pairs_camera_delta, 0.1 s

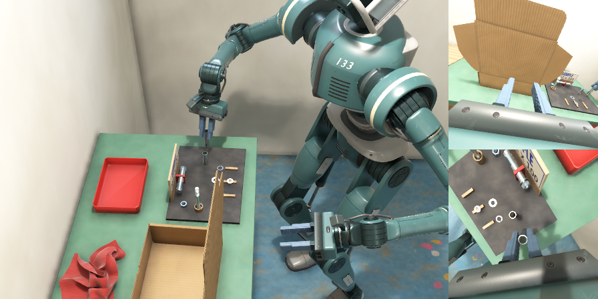R -58 -48 1861, -9 85 52, -91 -29 30, 16. L 150 217 1444, -97 10 23, 9 -72 68, 37. Base. Camera 1413, -2 -69 -73

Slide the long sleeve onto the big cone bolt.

R: position x=-2 y=-10 z=-36 grip=-16 | L: position x=+0 y=+0 z=+0 | base forward=+0 left=+0 turn_left=+0.0
